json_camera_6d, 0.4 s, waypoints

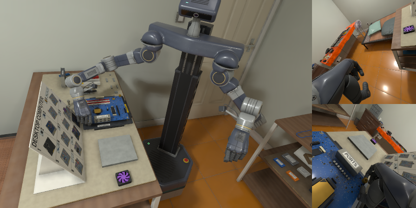R -387 103 1077, -14 80 58, 58 54 -61, 10, tips 18 30 106, 17 67 109, 7 44 75, -10 41 66, -22 40 59. L 297 226 816, -14 80 58, 42 -48 77, 10, tips 18 -29 107, 17 -64 108, 6 -44 74, -10 -40 66, -22 -39 59. Base. Camera 797, 14 -80 -58
{"right": {"position": [-0.387, 0.103, 1.077], "rotation": [0.806, -0.253, 0.536, 0.577, 0.541, -0.612], "gripper": 0.010, "thumb": [0.018, 0.030, 0.106], "index": [0.017, 0.067, 0.109], "middle": [0.007, 0.044, 0.075], "ring": [-0.010, 0.041, 0.066], "little": [-0.022, 0.040, 0.059]}, "left": {"position": [0.297, 0.226, 0.816], "rotation": [-0.895, -0.351, 0.274, 0.423, -0.482, 0.767], "gripper": 0.010, "thumb": [0.018, -0.029, 0.107], "index": [0.017, -0.064, 0.108], "middle": [0.006, -0.044, 0.074], "ring": [-0.010, -0.040, 0.066], "little": [-0.022, -0.039, 0.059]}, "base": [0.000, 0.000, 0.000]}

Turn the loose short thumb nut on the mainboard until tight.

{"right": {"position": [-0.379, 0.116, 1.062], "rotation": [0.808, -0.251, 0.533, 0.573, 0.543, -0.614], "gripper": 0.009, "thumb": [0.018, 0.030, 0.107], "index": [0.018, 0.065, 0.108], "middle": [0.007, 0.044, 0.075], "ring": [-0.010, 0.041, 0.066], "little": [-0.021, 0.040, 0.059]}, "left": {"position": [0.295, 0.226, 0.816], "rotation": [-0.896, -0.350, 0.274, 0.424, -0.482, 0.767], "gripper": 0.010, "thumb": [0.018, -0.029, 0.107], "index": [0.017, -0.064, 0.108], "middle": [0.006, -0.044, 0.074], "ring": [-0.010, -0.041, 0.065], "little": [-0.021, -0.039, 0.059]}, "base": [0.000, 0.000, -0.001]}
